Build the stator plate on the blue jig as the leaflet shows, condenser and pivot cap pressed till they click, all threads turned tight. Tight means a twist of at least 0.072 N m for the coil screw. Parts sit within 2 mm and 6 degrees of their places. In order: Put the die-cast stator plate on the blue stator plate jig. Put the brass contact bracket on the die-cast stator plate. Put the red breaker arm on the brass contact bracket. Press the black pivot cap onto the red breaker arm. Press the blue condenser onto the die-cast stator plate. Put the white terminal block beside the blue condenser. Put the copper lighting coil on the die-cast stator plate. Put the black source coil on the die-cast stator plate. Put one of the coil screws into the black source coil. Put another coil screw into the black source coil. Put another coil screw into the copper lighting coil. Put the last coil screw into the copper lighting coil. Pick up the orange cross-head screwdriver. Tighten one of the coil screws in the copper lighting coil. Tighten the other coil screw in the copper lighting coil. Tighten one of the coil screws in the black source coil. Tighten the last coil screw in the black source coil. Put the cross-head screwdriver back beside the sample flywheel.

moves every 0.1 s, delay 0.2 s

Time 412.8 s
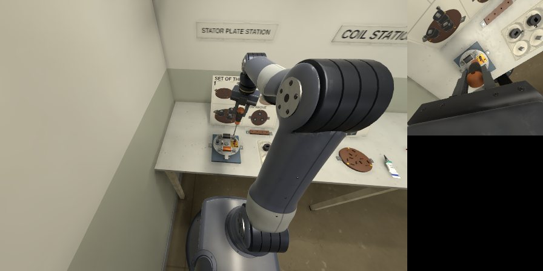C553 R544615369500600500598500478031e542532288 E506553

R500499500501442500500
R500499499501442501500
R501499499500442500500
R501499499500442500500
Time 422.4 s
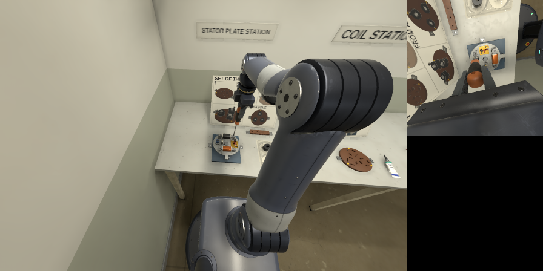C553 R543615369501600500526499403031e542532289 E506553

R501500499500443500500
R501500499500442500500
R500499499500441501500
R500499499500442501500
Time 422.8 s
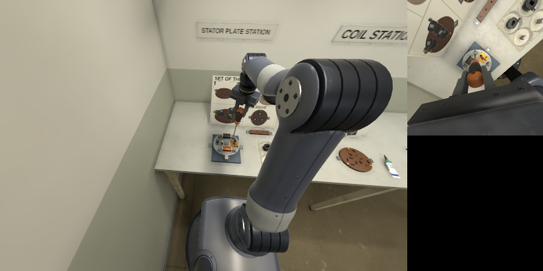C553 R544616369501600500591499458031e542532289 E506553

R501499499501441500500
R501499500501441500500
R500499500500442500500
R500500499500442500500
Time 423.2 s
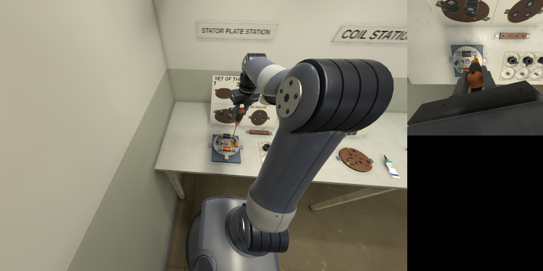C553 R544615369500600501590499543031e542531288 E506553

R500500499500442500500
R501499499500441501500
R501499499500441501500
R500499499500442500500
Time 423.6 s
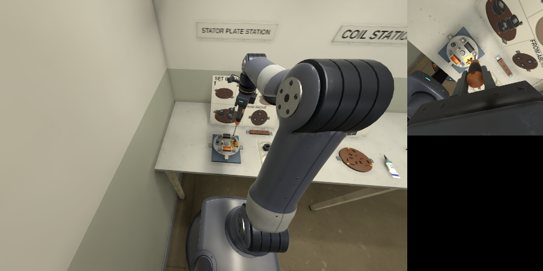C553 R544616369500600500525500597031e542532289 E506553

R500499500501441500500
R500499500501442501500
R501499499500443501500
R501500499500446500500
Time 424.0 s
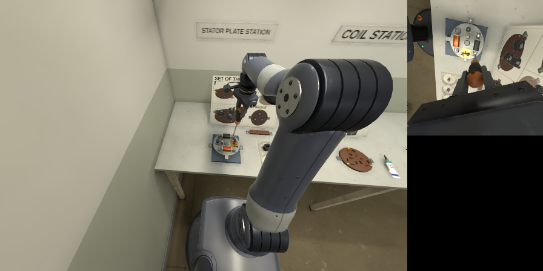C553 R543615369499600500433499574031e542532289 E506553

R500503499500466500500
R500505499500490500500
R500504499500522500500
R501502499500545500500
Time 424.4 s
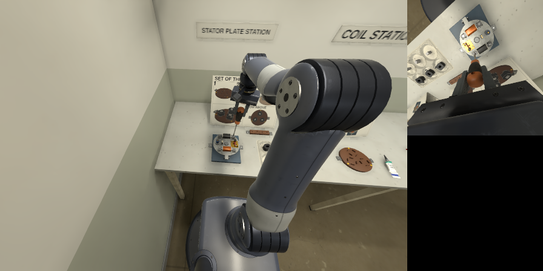C553 R543616369500600499405500532031e542532289 E506553

R501502499500555500500
R501502500500558500500
R500502500500558499500
R500502500500559499500
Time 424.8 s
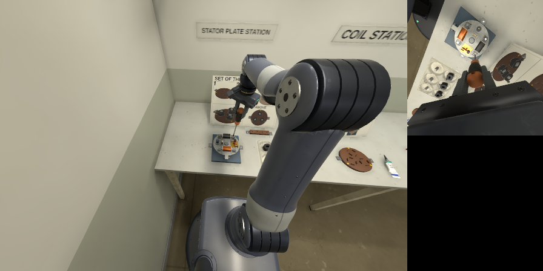C553 R544617369499600500442500582031e542532289 E506553

R501502499501558500500
R501502499501559500500
R501502500500558499500
R501502500500557499500
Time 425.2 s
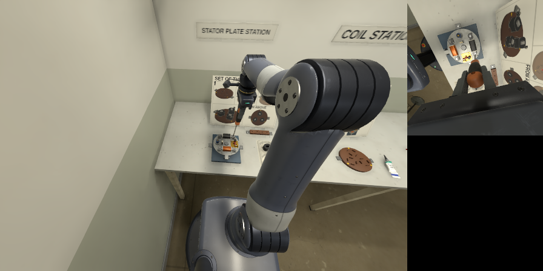C553 R544617369500600500526500597031e542532289 E506553

R501502500501558499500
R501502500501559499500
R501502500500559499500
R501502500501557499500
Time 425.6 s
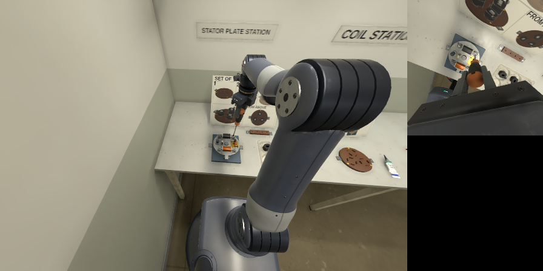C553 R544617369500600500590500544031e542532289 E506553

R501502499501558499500
R501502499501558499500
R501502500500558499500
R501502500500558499500
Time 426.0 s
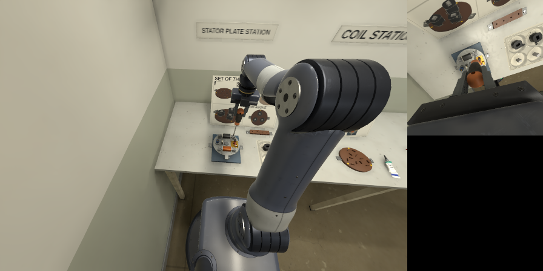C553 R543617369500600500592500462031e542532289 E506553

R501502500500557499500
R501502499500558499500
R501502499500557499500
R501502499500556499500
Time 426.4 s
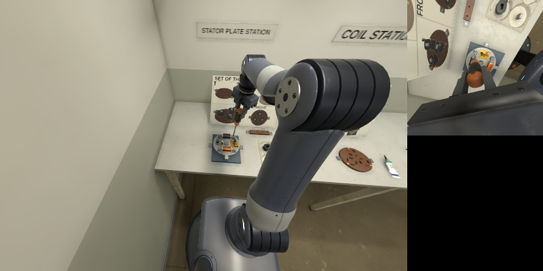C553 R543617369500600499523499403031e542532290 E506553

R501502499500542499500
R501502499500525499500
R501502499500512499500
hold
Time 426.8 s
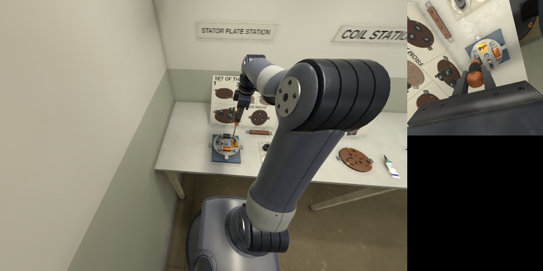C553 R543617369500600500466500406031e542532289 E506553

hold
R501499499
R501496499500497500500
R501496499500476500500
R501497499500454500500
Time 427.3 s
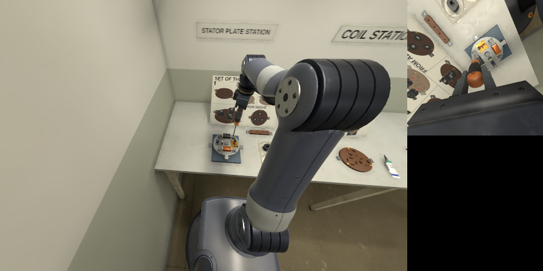C553 R543616369500600500461500408031e542532289 E506553

R501499500500444500500
R501499500500442501500
R500499499500442501500
R500499499501441501500
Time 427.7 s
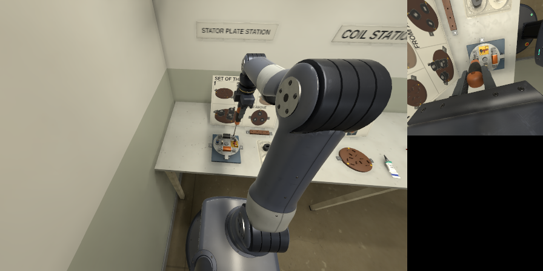C553 R544616369501600499526499403031e542532289 E506553

R501499499501442500500
R501499499500442500500
R501499499500442500500
R501500500500442501500
